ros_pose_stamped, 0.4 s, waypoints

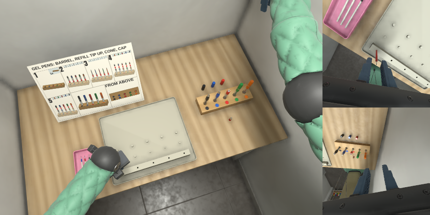R 993 -383 414, -30 -8 -95, 28 -96 0, 30. L 705 333 135, 0 0 -100, 28 -96 0, 22. Base. Camera 534 220 1068, 34 -14 -93, -38 -92 0
right_pose: {position: {x: 0.9933, y: -0.3827, z: 0.4140}, orientation: {x: 0.978, y: 0.140, z: -0.155, w: 0.020}}
right_gripper: {position: 0.0296}
left_pose: {position: {x: 0.7046, y: 0.3329, z: 0.1350}, orientation: {x: -0.990, y: -0.142, z: 0.002, w: 0.002}}
left_gripper: {position: 0.0220}
base: {forward: 0.0000, left: 0.0000, turn_left: 0.000}

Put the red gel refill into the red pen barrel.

right_pose: {position: {x: 0.9931, y: -0.3826, z: 0.4142}, orientation: {x: 0.978, y: 0.140, z: -0.155, w: 0.020}}
left_pose: {position: {x: 0.7044, y: 0.3333, z: 0.1211}, orientation: {x: -0.990, y: -0.142, z: 0.001, w: 0.002}}
